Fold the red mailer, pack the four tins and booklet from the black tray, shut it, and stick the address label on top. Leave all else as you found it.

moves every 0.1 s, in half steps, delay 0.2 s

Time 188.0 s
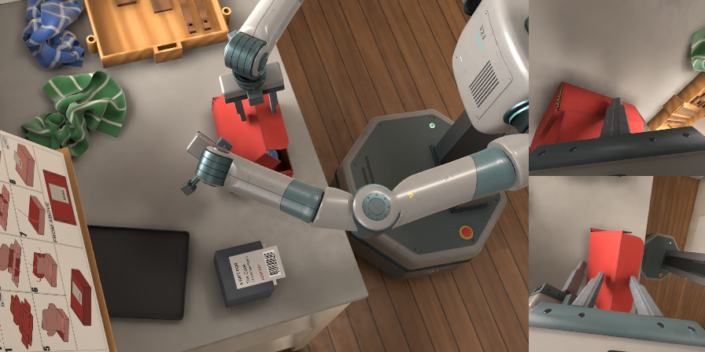C567 R542865439518598505596481522065e574801510 L517898432502583555416471547000e599841374

R523552506490500536496
R513538504487500545500
R505524503488500547492
R498516500489500544500
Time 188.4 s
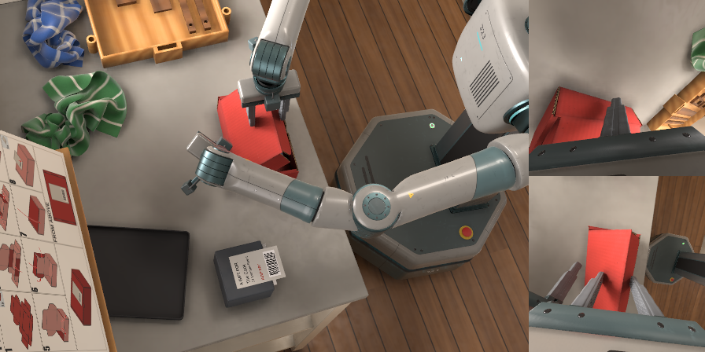C567 R547874440502600501597498523062e573799520 L517898432502583555416471547000e599841374

R496512499491500540492
R500520500491500540500
R509528503489500541497
R515538505489498542500
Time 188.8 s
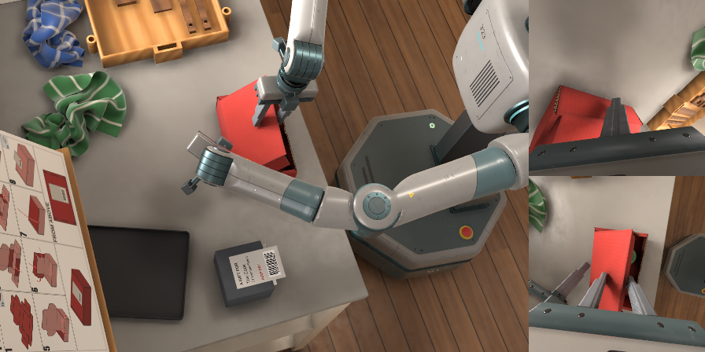C567 R546877440474596495594526522046e575793526 L517898432502583555416471547000e599841374

R521542506492498534500e506490497
R530536509500498500500
R541528511510500464521 L502498500
R544526511514500443500 L494492489
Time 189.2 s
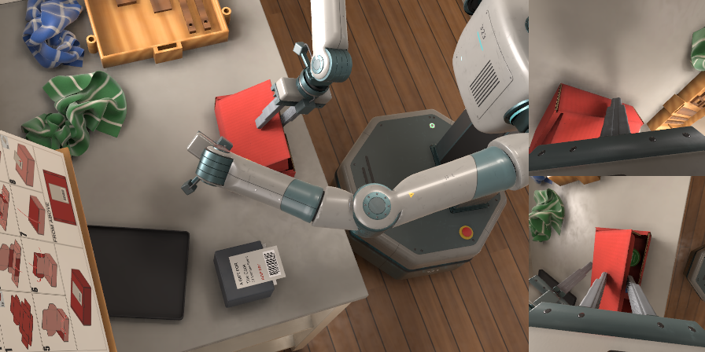C567 R550883441461592491589540521048e576791527 L517898432502583555416471547000e599841374

R540526509514500441521 L488484476
R534530506512500449500 L488470453
R525530504509500458505 L494456432
R516528501505500471500 L503442412
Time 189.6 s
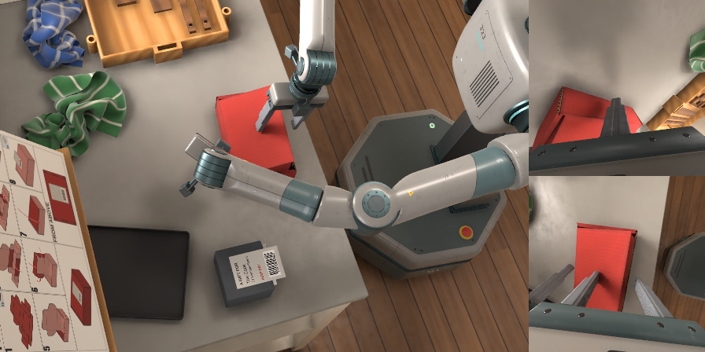C567 R554887443487599497597513522083e573798526 L515896429502583555417471547000e598840375

R510524500503500483500 L512434403
L515432398
L515432402498502500500
R504504501 L512452429
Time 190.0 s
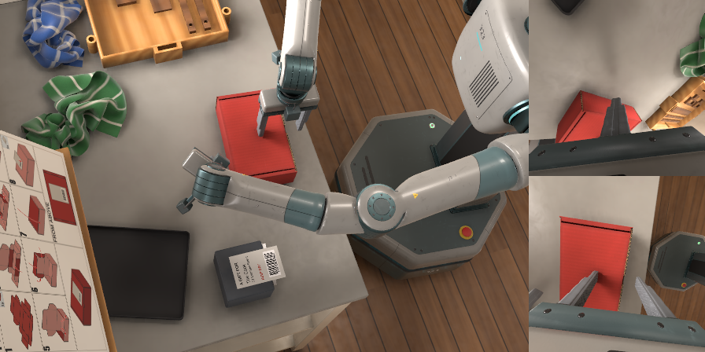C567 R556891443499600500597501522088e572803524 L516887414502583555417471547000e600835370

L510472462
hold
hold
hold
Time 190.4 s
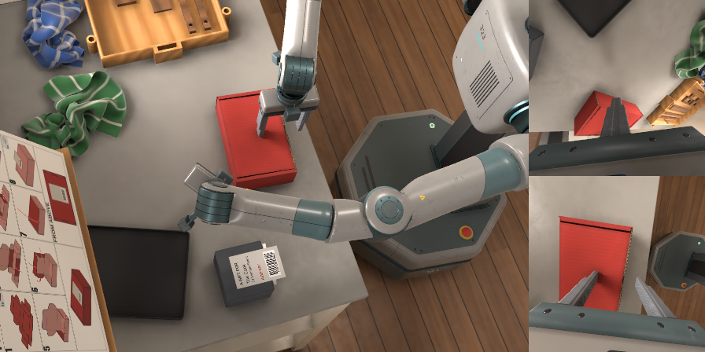C567 R556891443499600500597501522088e572803524 L517881405502583555417471548000e601831369

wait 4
L505500503
hold
hold
hold
R500488502 L514494489497492505500
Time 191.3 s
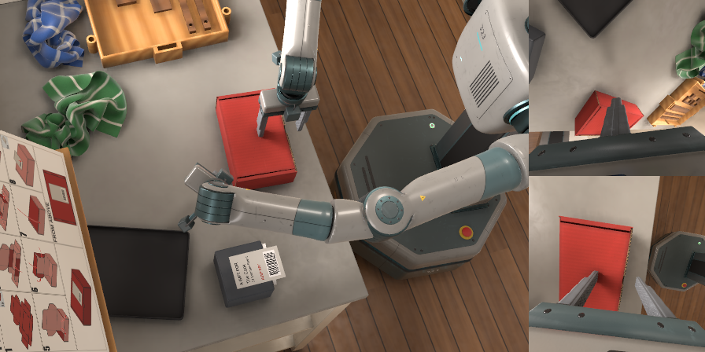C567 R556891443499600500597501522088e572803524 L517881405503584555417471548000e601831369

R496474501499500496500 L525490479495484509500
R492460501 L535486470492478512500e564496389
R492452499498500498500e505486505 L541484468492476514500e568492391
R485454507494500499485e502488514 L545482466490474514500
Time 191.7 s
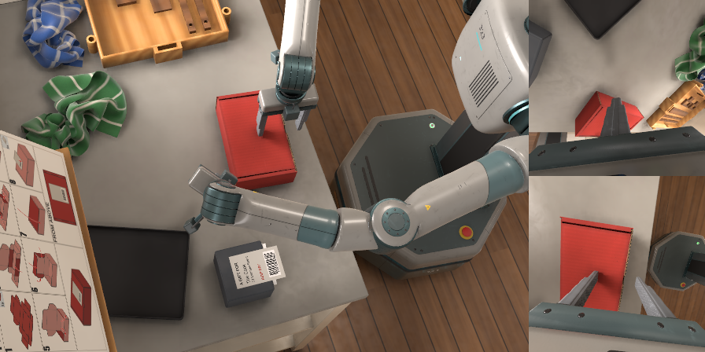C567 R555888443500600499597500522088e572802525 L520880402494585552415469542000e607831357

R464458516487500496500e498498537 L553480456489470518500
R444464526479500496470 L562476447487464520514
R423468536470500493500 L574476434484456525513
R412468542466500492478 L583474427482450527517
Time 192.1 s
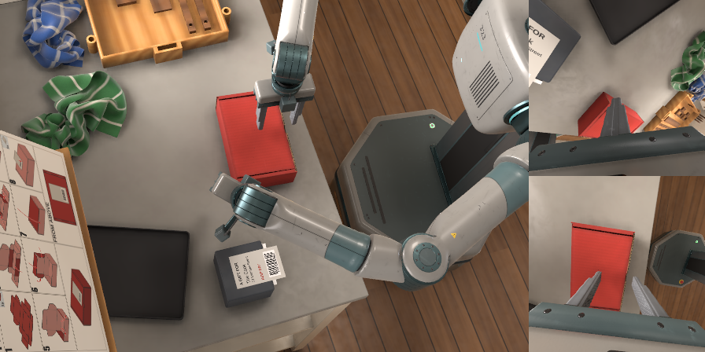C567 R549881445502600492597500522050e572801530 L528877394477587543412463529000e621828339

R403466549462500492500 L590478421481446530500
R401466550462500492473 L592482419481446530521
R422472540469500495500 L593490417479446530500
R451484525 L591496417479446530500
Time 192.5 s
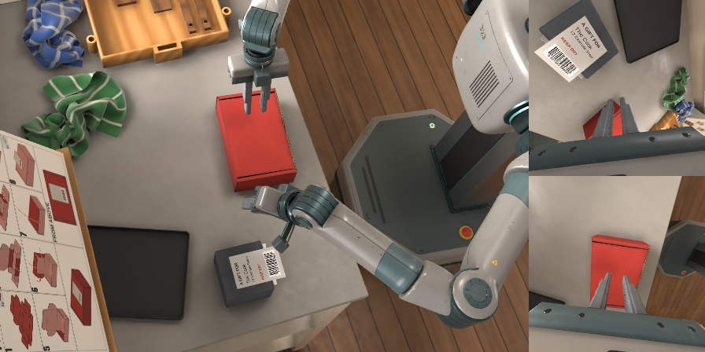C567 R536876451506596475597499523000e571808544 L540875382455586525413452510021e643825322

L593502415479444530500
L592504413479444530504
R500498502500502500500 L580520423482450527500
L559542441485462521500
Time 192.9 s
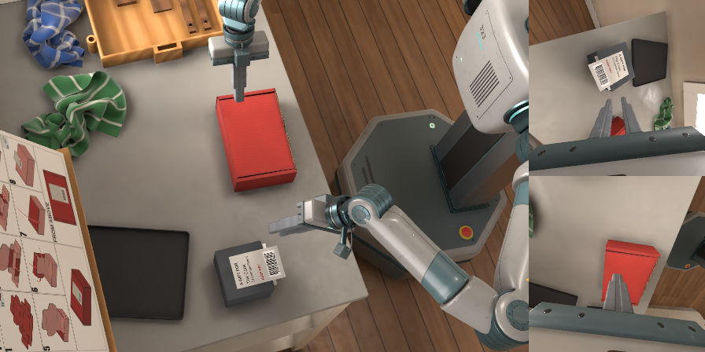C567 R530875454508594467597500523000e571811548 L555875368437578498423437491025e661826313

L534546464490474514500
L517532481
Le500500500
hold
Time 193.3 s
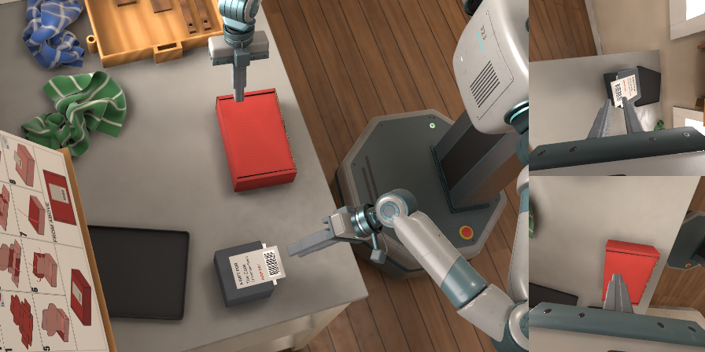C567 R529875454508594467598500522000e571811548 L562881360432571482432429482025e667831311

hold
hold
hold
R502498502
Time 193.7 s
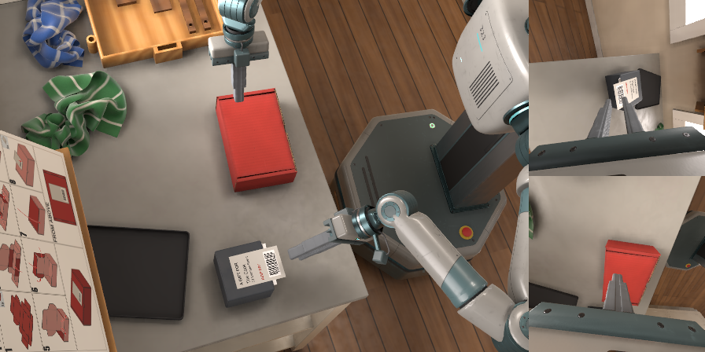C567 R529875454508594467598500522000e571811548 L563882360432570481432429482025e667830311

hold
hold
L498498502
hold
L498498502
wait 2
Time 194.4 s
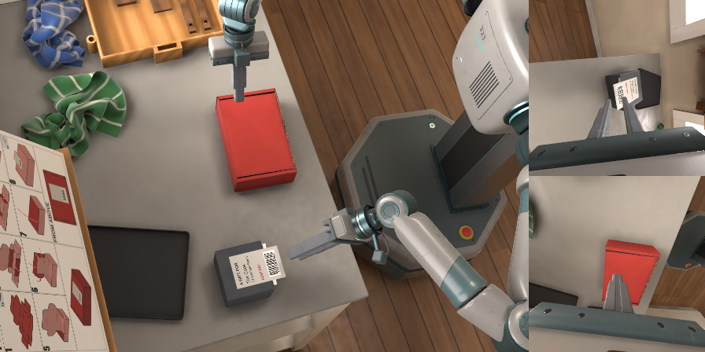C567 R530875454508594467598500522000e571811548 L562882360432571481432429482025e667830311

L488510500
L473522499500498500503
L465532498
L463532496500496500500
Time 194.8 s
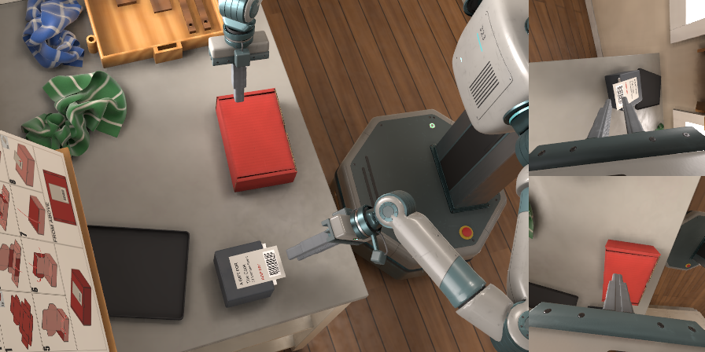C567 R530875454508594467598500522000e571811548 L560884360432571481432429481028e666831311

L467530496500498500500
L471524495
L475496494
L479470496
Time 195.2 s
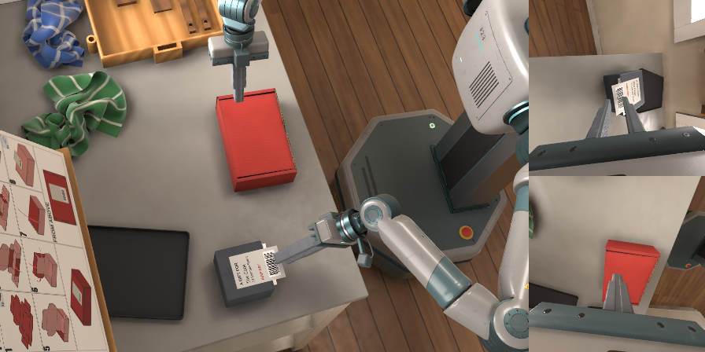C567 R529875454508594467598500522000e571811548 L555889359432571480432429480028e661833313

L485462496
hold
hold
L498496502500500500472
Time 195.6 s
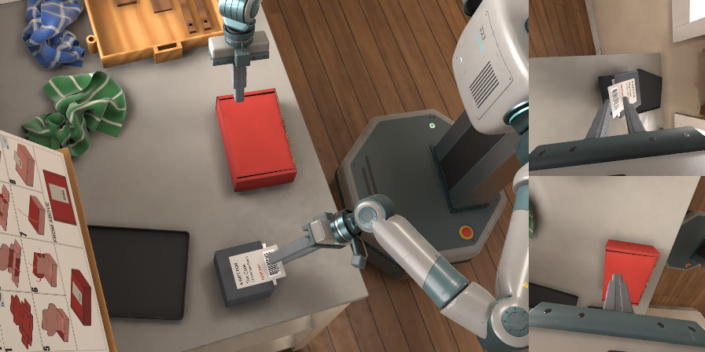C567 R530874454508594467598500522000e571811548 L552885358432571480432429480028e660831313

hold
hold
hold
hold
